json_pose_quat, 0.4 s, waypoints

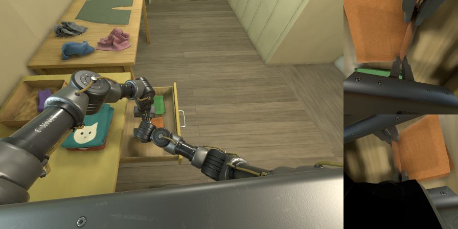R 475 109 709, 36 17 -92, -5 -98 -20, 8. L 574 105 707, 7 12 -99, 4 99 12, 8. Base. Head -6 57. Camera 119 -7 1455, 54 -5 -84, -10 -100 0
{"right": {"position": [0.475, 0.109, 0.709], "rotation": [0.092, -0.978, 0.042, -0.182], "gripper": 0.008}, "left": {"position": [0.574, 0.105, 0.707], "rotation": [0.036, 0.025, 0.997, 0.060], "gripper": 0.008}, "base": [0.000, 0.000, 0.000], "head": [-0.100, 1.001]}

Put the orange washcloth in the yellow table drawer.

{"right": {"position": [0.475, 0.115, 0.710], "rotation": [0.109, -0.976, 0.044, -0.184], "gripper": 0.030}, "left": {"position": [0.574, 0.111, 0.708], "rotation": [0.038, 0.025, 0.995, 0.085], "gripper": 0.030}, "head": [-0.098, 1.000]}
